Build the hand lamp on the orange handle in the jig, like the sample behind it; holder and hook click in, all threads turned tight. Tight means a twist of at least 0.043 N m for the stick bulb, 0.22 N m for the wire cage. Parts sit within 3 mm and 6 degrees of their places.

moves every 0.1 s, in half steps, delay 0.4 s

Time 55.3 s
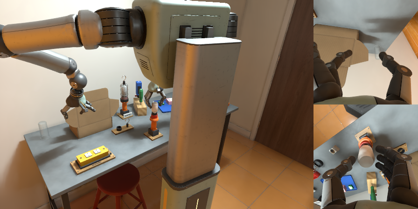C526 R502642537500600498406499465050t500466645i523531647m500534646r477531646e563540566 L396641496471591531428500431063t500541645i523398629m500460646r477398629e379537418

R501498498502384501500
R502498497500384500500e478476499
R502500497500382500500
R501498498500384500500e476472498
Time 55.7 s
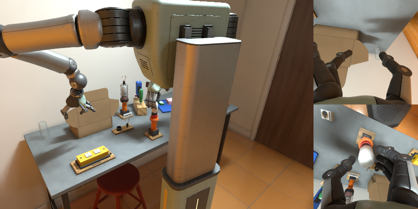C526 R501642537501600498467498405049t500466645i523532647m500533646r477532647e559535566 L396641496471591531428500431063t500541645i523398629m500460646r477398629e379537418

R502498497500384500500
R504498497500384500500t500503500i500496500m500497500r500497500
R504500497500382500500t500505500i500495500m500493500r500495500
R504500497500408500500i500495500m500494500e500500500
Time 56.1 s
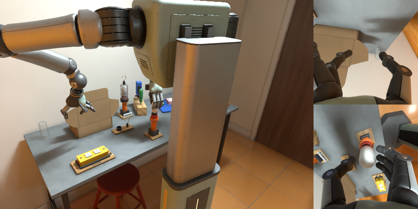C526 R501642537503600500552499415049t500466645i523532647m500533646r477532647e554530566 L396641496471591531428500431063t500541645i523398629m500460646r477398629e379537418

R503498499500458500500t500505500i500495500m500495500r500495500
Rt500505500i500495500m500495500r500495500
Rt500505500i500495500r500495500
Rt500501500i500499500m500499500r500499500
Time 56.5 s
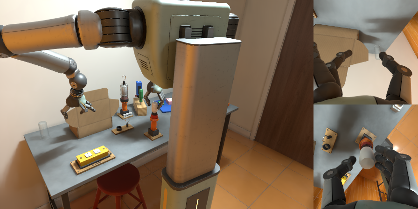C526 R501642537502600502599498483043t500469645i523529647m500529646r477529647e550525565 L396641496471591531428500431063t500541645i523398629m500460646r477398629e379537418

R501498498499526502500t500505498i500498499m500498499r500499499
R501498498499570502500t500509497i500497499m500495499r500497499
R502500501500600500500t500512496i500495498m500493498r500496498
R502500501500608500500t500510497m500492498r500496499
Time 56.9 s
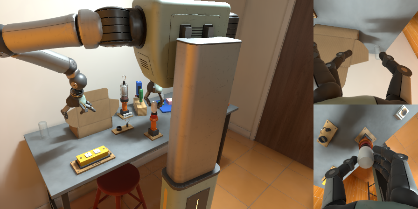C526 R501642537502600502600498494035t500473645i523524647m500526647r477524647e550526565 L396641496471591531428500431063t500541645i523398629m500460646r477398629e380537418

R500498500500610500500t500510497i500496499m500489497r500496499e512524500
R500498500500612500500t500509498i500497500m500488497
R502498501502610501500m500487497r500497500
R503500499502612501500i500497500m500486497e518522501
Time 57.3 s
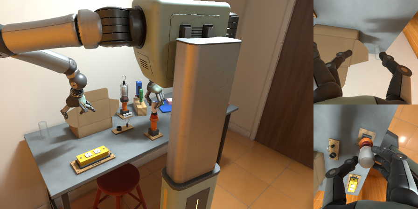C526 R501642537502600501582498442033t500476644i523520645m500527647r477521645e553529566 L396641496471591531428500431063t500541645i523398629m500460646r477398629e379537418

R502500501500610500500t500509497
R503498502500608500500
R503500502500612500500t500508498i500499500m500490498e519518499
R504500500500612500500t500506499r500501501
